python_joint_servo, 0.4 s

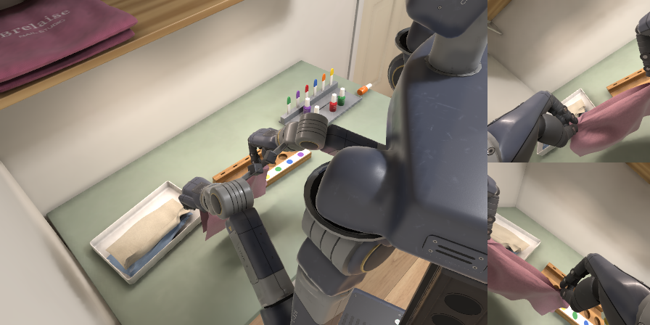R joints 20 -4 -52 123 -34 -79 39, 419 -100 170, 23 1 -97, 95 -24 22, 0, tips 16 35 123, 24 47 125, 6 43 123, -10 43 56, -22 42 51. L joints 63 19 -86 118 9 -69 20, 463 92 169, 19 -12 -97, -95 23 -21, 0, tips 19 -37 123, 25 -49 125, 5 -40 122, -10 -43 56, -22 -42 51. Torso joints 616. Base. Camera 25 518 895, 41 -58 -70, -86 -51 -8
right.servo_j([0.353, -0.077, -0.907, 2.144, -0.590, -1.383, 0.683])
right.gripper.move(0.000)
right.move_thumb(0.016, 0.035, 0.123)
right.move_index(0.024, 0.047, 0.125)
right.move_middle(0.006, 0.043, 0.123)
right.move_ring(-0.010, 0.043, 0.056)
right.move_little(-0.022, 0.042, 0.051)
left.servo_j([1.094, 0.337, -1.503, 2.052, 0.162, -1.209, 0.355])
left.gripper.move(0.000)
left.move_thumb(0.019, -0.037, 0.123)
left.move_index(0.025, -0.049, 0.125)
left.move_middle(0.005, -0.040, 0.122)
left.move_ring(-0.010, -0.043, 0.056)
left.move_little(-0.022, -0.042, 0.051)
torso.move(0.616)
base.move(0.000, 0.000, 0.000)

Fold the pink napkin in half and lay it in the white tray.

right.servo_j([0.290, 0.167, -0.943, 1.980, -0.500, -1.426, 0.835])
right.move_thumb(0.019, 0.065, 0.109)
right.move_index(0.018, 0.031, 0.116)
right.move_middle(0.004, 0.031, 0.115)
right.move_little(-0.021, 0.041, 0.051)
left.servo_j([1.008, 0.454, -1.359, 1.928, 0.278, -1.114, 0.335])
left.move_thumb(0.020, -0.068, 0.108)
left.move_index(0.018, -0.031, 0.117)
left.move_middle(0.004, -0.032, 0.116)
left.move_little(-0.021, -0.042, 0.051)
